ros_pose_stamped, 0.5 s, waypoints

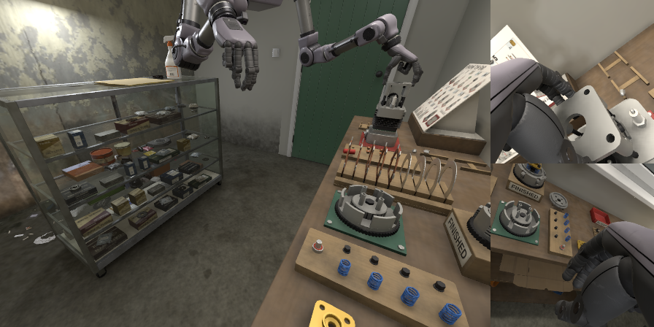R 430 -315 1087, 0 0 -100, 100 0 0, 24, tips 15 27 124, 22 66 126, 5 66 125, -11 41 66, -27 38 60. L 486 397 1060, 1 1 -100, -90 -43 -2, 78, tips 15 -2 124, 25 -94 125, 5 -94 125, -12 -43 55, -28 -41 51. Base. Camera 878 -605 1143, -74 49 -46, 55 83 1
right_pose: {position: {x: 0.4305, y: -0.3154, z: 1.0869}, orientation: {x: 0.708, y: 0.707, z: 0.000, w: 0.001}}
right_gripper: {position: 0.0240}
right_thumb: {thumb_x: 0.0147, thumb_y: 0.0273, thumb_z: 0.1243}
right_index: {index_x: 0.0222, index_y: 0.0663, index_z: 0.1256}
right_middle: {middle_x: 0.0050, middle_y: 0.0662, middle_z: 0.1255}
right_ring: {ring_x: -0.0114, ring_y: 0.0405, ring_z: 0.0658}
right_little: {little_x: -0.0271, little_y: 0.0378, little_z: 0.0595}
left_pose: {position: {x: 0.4860, y: 0.3970, z: 1.0598}, orientation: {x: -0.847, y: 0.532, z: -0.005, w: 0.006}}
left_gripper: {position: 0.0776}
left_thumb: {thumb_x: 0.0146, thumb_y: -0.0017, thumb_z: 0.1244}
left_index: {index_x: 0.0248, index_y: -0.0941, index_z: 0.1254}
left_middle: {middle_x: 0.0050, middle_y: -0.0944, middle_z: 0.1252}
left_ring: {ring_x: -0.0118, ring_y: -0.0430, ring_z: 0.0553}
left_little: {little_x: -0.0278, little_y: -0.0405, little_z: 0.0506}
base: {forward: 0.0000, left: 0.0000, turn_left: 0.000}

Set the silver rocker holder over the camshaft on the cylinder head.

right_pose: {position: {x: 0.4306, y: -0.3154, z: 1.0870}, orientation: {x: 0.708, y: 0.707, z: 0.000, w: 0.001}}
right_gripper: {position: 0.0241}
right_thumb: {thumb_x: 0.0148, thumb_y: 0.0268, thumb_z: 0.1246}
right_index: {index_x: 0.0223, index_y: 0.0662, index_z: 0.1256}
right_middle: {middle_x: 0.0050, middle_y: 0.0668, middle_z: 0.1248}
right_ring: {ring_x: -0.0115, ring_y: 0.0405, ring_z: 0.0658}
right_little: {little_x: -0.0274, little_y: 0.0378, little_z: 0.0587}
left_pose: {position: {x: 0.4859, y: 0.3960, z: 1.0263}, orientation: {x: -0.847, y: 0.532, z: -0.005, w: 0.007}}
left_gripper: {position: 0.0628}
left_thumb: {thumb_x: 0.0182, thumb_y: -0.0406, thumb_z: 0.1194}
left_index: {index_x: 0.0228, index_y: -0.0734, index_z: 0.1254}
left_middle: {middle_x: 0.0050, middle_y: -0.0746, middle_z: 0.1231}
left_ring: {ring_x: -0.0117, ring_y: -0.0431, ring_z: 0.0552}
left_little: {little_x: -0.0275, little_y: -0.0402, little_z: 0.0510}
